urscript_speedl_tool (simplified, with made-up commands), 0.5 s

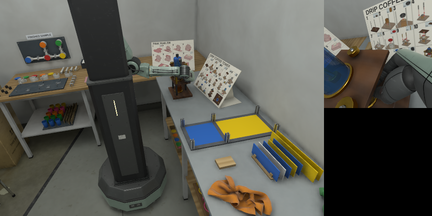R 109 726 1544, -46 55 69, 89 26 38, 0, tips 20 45 149, 22 68 150, 8 53 90, -13 48 80. Base. Camera 885, -4 54 84, 100 7 0

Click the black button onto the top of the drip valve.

speedl(in_tool([-0.047, 0.015, -0.075, 0.00, 0.00, 0.00]), a=5)
rq_move(255)
set_thumb([0.000, 0.000, 0.000])
set_index([0.000, 0.000, 0.000])
set_middle([0.000, 0.000, 0.000])
set_ring([0.000, 0.000, 0.000])
set_base([0.000, 0.000, 0.000])
